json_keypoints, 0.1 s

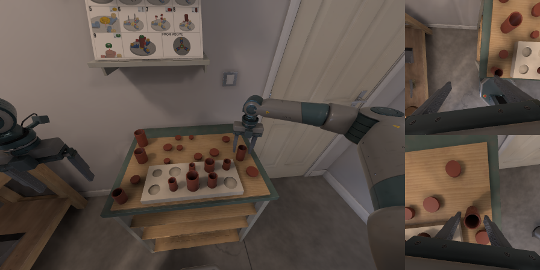R 615 -268 77, 0 0 -100, -26 -97 0, 68. L 434 418 185, 1 0 -100, 19 -98 0, 128. Base. Camera 140 -8 594, 77 -8 -64, -10 -99 0
{"right": {"points": [615.8, -268.0, 196.8, 627.0, -225.4, 76.7, 604.0, -310.8, 76.9]}, "left": {"points": [433.7, 418.0, 305.2, 448.8, 345.6, 185.2, 420.0, 490.8, 185.2]}, "base": [0.0, 0.0, 0.000]}

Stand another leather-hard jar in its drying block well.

{"right": {"points": [615.7, -269.4, 197.0, 623.6, -237.9, 77.2, 607.1, -299.1, 76.9]}, "left": {"points": [433.8, 418.2, 305.2, 448.8, 345.7, 185.2, 420.1, 490.9, 185.2]}, "base": [-0.1, 0.2, 0.000]}
